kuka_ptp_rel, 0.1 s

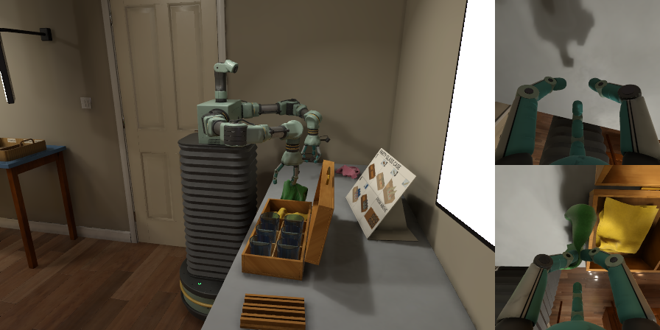R joints 97 62 -99 111 -120 104 -43, 447 -334 145, 0 1 -100, -50 -87 -1, 44, tips 0 -6 145, 9 8 145, -63 36 147. L joints 92 31 -97 96 -120 100 -6, 519 140 120, 0 0 -100, 76 -65 0, 41, tips 0 28 147, 25 -14 146, -25 -14 147. Torso joints 377. Base. Camera 572 -1774 670, -21 93 -29, 98 22 -1

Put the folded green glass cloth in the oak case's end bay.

R: PTP_REL {A1 -0.21, A2 0.96, A3 -0.27, A4 -0.83, A5 -0.02, A6 -0.45, A7 -1.56}
R: GRIP(29.8)
L: GRIP(40.7)
